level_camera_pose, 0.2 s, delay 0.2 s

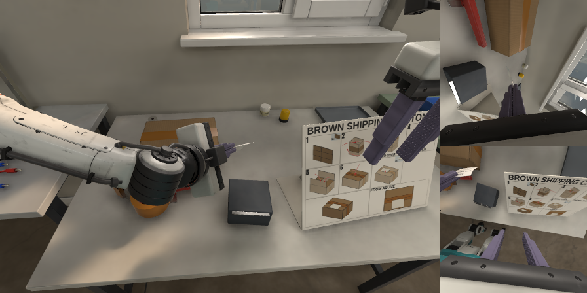R 280 236 237, 0 100 -1, 99 0 10, 50. L 23 347 366, 42 51 75, -24 -73 64, 0. Base. Head 0 43. Camera 573, 0 68 73, 100 0 0
R570559309500600499599500510050 L506587341542551575476427564000 B500500500 E500500

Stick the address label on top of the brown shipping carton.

L495581360501553585448428546000
